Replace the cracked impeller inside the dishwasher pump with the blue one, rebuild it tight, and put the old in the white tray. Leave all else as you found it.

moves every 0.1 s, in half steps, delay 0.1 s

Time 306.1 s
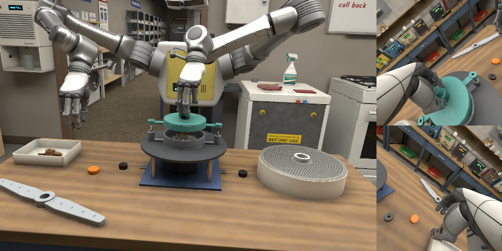C518 R418566456500600500494500400045t514520634i526581635m506581635r489543571e366486543 L499556458500600500519500598024t515471634i526431635m506431635r489453560e591481489

L504512502t500481495
L503510504t500481495
L503508504t500481495
L501504503t500481495
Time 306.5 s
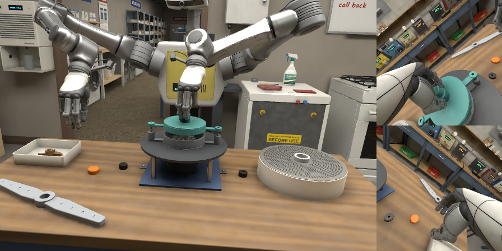C518 R418566456500600500494500400045t514520634i526581635m506581635r489543571e366486543 L499558458500600500519500598024t515471634i526431635m506431635r489453560e591482488

Lt500481495
Lt500481495
Lt500481495
Lt500481495
L504500502t499481495
L504506502t499481495
L504512502t499481495
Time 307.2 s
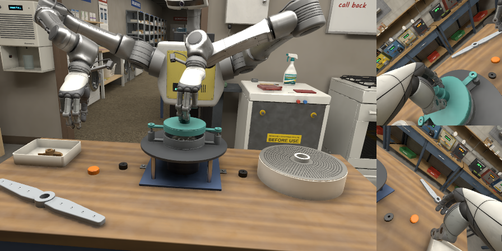C518 R418566456500600500494500400045t514520634i526581635m506581635r489543571e366486543 L499559458500600500519500598024t515471634i526431635m506431635r489453560e591483488

L504514502t499481495
L503510504t499481495
L498508504t499481494
Lt499481494
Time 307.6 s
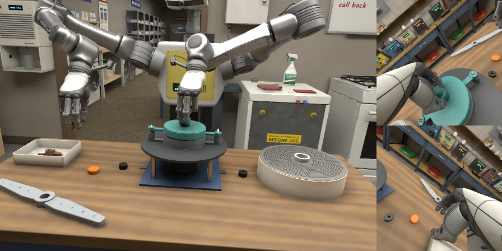C518 R418566456500600500494500400045t514520634i526581635m506581635r489543571e366486543 L499562458500600500519500598024t515471634i526431635m506431635r489453560e591485487

L502502501t499481495
Lt499481495
Lt499481495
Lt499481495
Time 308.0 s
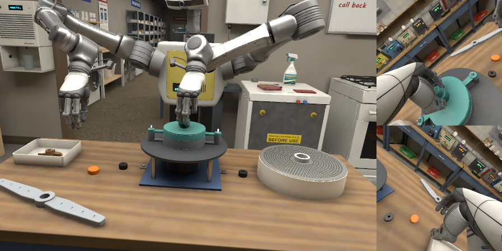C518 R418566456500600500494500400045t514520634i526581635m506581635r489543571e366486543 L499562458500600500519500598024t515471634i526431635m506431635r489453560e591486487

Lt499481495
Lt499481495
R502492501t500498500i500502500m500502500 Lt499490498i499505499m500505498
R501482503 Lt500499500i500500501m500501500
R501462503 Lt500501500i500499500m500499500
R504440502 L503498504
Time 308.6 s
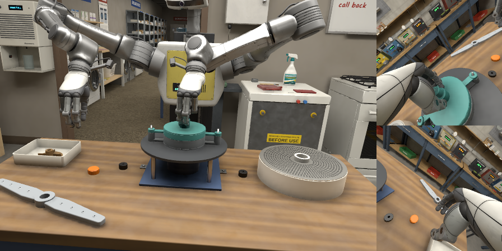C518 R418564456500600500494500400048t513519634i526583635m506583635r489543571e365486544 L499562458500600500519500598026t515473634i526431636m506431636r489453560e591486487

R504424502e504480515 L503492504t500500499i500499500m500499500
R505418503e505478513 L504484502t500501500i500499500m500499500
R512430503e506480505 L502468501t499504500i500495500m500494500
R524454505 L502450501t499508500i500491500m500490500r500502505
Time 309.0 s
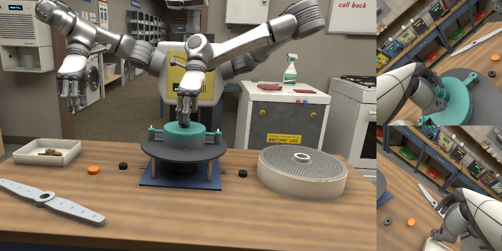C518 R419549456500600500494500400049t513518634i526583635m506583636r489543571e366482548 L499560458500600500519500598029t514474634i526429636m506429636r489453560e591484488

R539492506 L502438501t499509500i500488500m500488500r500503507e502460523
R555528506 L504432502t499506500r500503507
R561556507 L517444502t500502500r500501506
R563568508 L536464500500498500500
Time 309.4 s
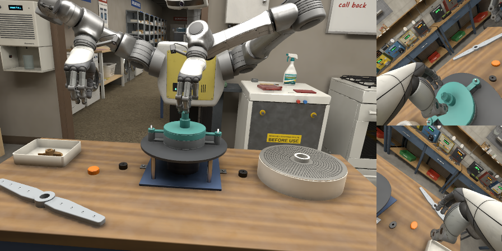C518 R425548457500600500494500400049t513518634i526583635m506583636r489543571e368480544 L499550458500600500519500598049t513483634i526418636m506417636r489456567e592477492

R563572508e535498437 L560496496500496500500t500499500r500500503
R563572508e539498432 L581532493500494500500
R561574507 L593556492500492500500
R558580508 L595568493500492500500
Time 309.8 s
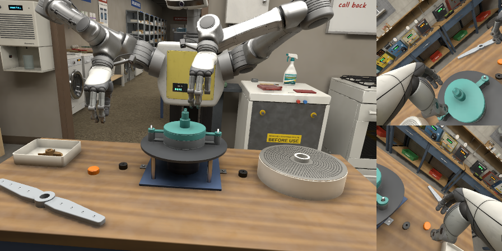C518 R439565458500600500494500400049t513518634i526583635m506583636r489543571e377480528 L512550456499600500516500599050t513482634i526416636m506416636r489457571e606480496

R550584507 L592572494501492498500e572552517
R539588506 L592574494501492498500e567550522
R526584506 L589574494500492500500e564552524
R513574504 L585578494500494500500e559556524
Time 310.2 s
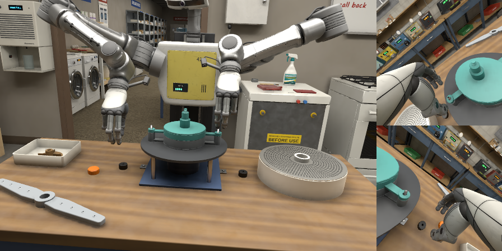C518 R449583459500600501494500400049t513518634i526583635m506583636r489543571e384487515 L532565454500600500510500599050t513482634i526416636m506416636r489457571e620491501

R505556503 L573584496500494500500e549560517
R501536503 L558588495e536562509
R499520502 L541586498500496500500e519556498
L521576502e507552490
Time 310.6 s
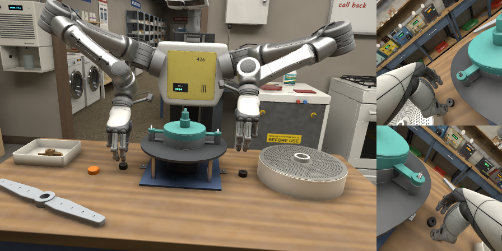C518 R450594459500600500494500400049t513518634i526583635m506583635r489543571e386492510 L546583453500600500507500600050t513482634i526416636m506416636r489457571e629502504

R499500502 L505556503
R499498502 L501536503
L499518502
L499508502
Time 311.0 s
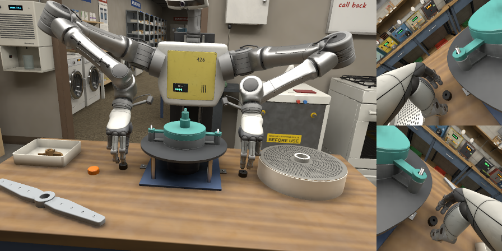C518 R450594459500600500494500400049t513518634i526583635m506583636r489543571e386492510 L548593453500600500506500600050t513482634i526416636m506416636r489457571e629509502

hold
hold
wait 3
L497498501
R498498504
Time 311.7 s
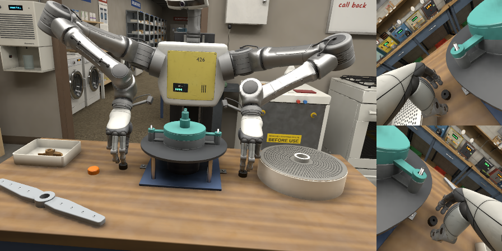C518 R450594459500600500494500400049t513518634i526583635m506583635r489543571e386492510 L547594453500600500506500600050t513482634i526416636m506416636r489457571e629509502

hold
hold
hold
R499508497t501504500i500496500m500496500 L499506497t501497500i500504500m500504500
R499518493t501505500i500495500m500495500 L497516492t501495500i500506500m500506500
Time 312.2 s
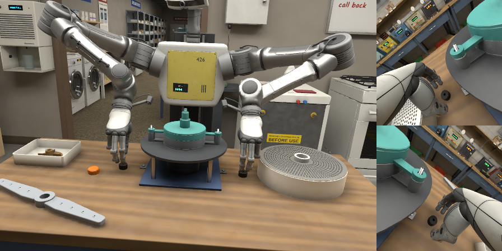C518 R450595459500600500494500400048t513519634i526583635m506583635r489543571e386493510 L547595452500600500506500600048t513482634i526417636m506417636r489457571e628510501

R499526493i500495500m500495500 L497526492
R500526496t501504500i500495500m500495500 L498526495t501496500i500506500m500506500
R500522500i500495500m500495500 L500522500t501496500i500506500m500506500
R499514502t500503500i500495500m500495500 L499514502i500506500m500506500
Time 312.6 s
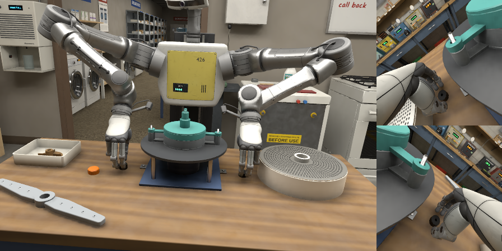C518 R450600457500600500494500400035t514524634i526576635m506576636r489543571e387496508 L547600450500600500506500600035t514476634i526425636m506425636r489457571e627513500

R499508502t500503501i500495500m500495500 L498508504t501496500i500506500m500506500
R499504502t500503501i500495500m501495500 L499504502t501496500i500506500m500506500
Rt501504500i500495500m501495500 Lt501496500i500506500m500506500
Rt501506500i500494500m500495500 Lt501496500i500506499m500506499
